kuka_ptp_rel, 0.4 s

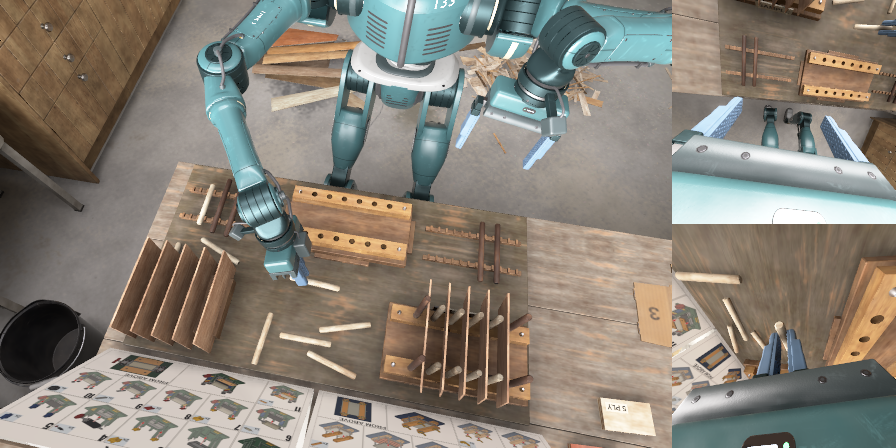R joints 90 21 -92 56 -80 69 -69, 643 -97 84, 19 32 -93, -95 -17 -25, 11. L joints 126 53 -95 110 -66 93 -122, 412 195 287, 17 -13 -98, -4 -99 13, 110. Torso joints 363. Base. Camera 893 35 874, -43 -11 -90, -24 97 0

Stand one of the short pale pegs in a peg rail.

R: PTP_REL {A1 6.86, A2 1.00, A3 -8.02, A4 14.98, A5 -12.95, A6 -2.13, A7 -1.56}
R: GRIP(0.1)
